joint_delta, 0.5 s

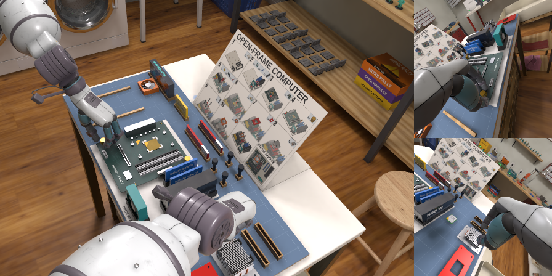R joints 134 70 -124 100 -95 38 -166, 751 -429 183, 0 0 -100, 95 32 0, 10, tips 21 36 154, 24 79 154, 9 54 93. L joints 100 50 -101 124 43 -48 46, 586 47 51, 0 0 -100, -72 69 0, 20, tips 21 -38 153, 33 -78 155, 9 -78 154. Torso joints 468. Camera 501 -738 926, 33 58 -75, 91 -41 8

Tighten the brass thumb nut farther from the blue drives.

R500500500500500500501499t500500500i500499500m500500499 L500500500500500500500480t500491500i500507499m499505500
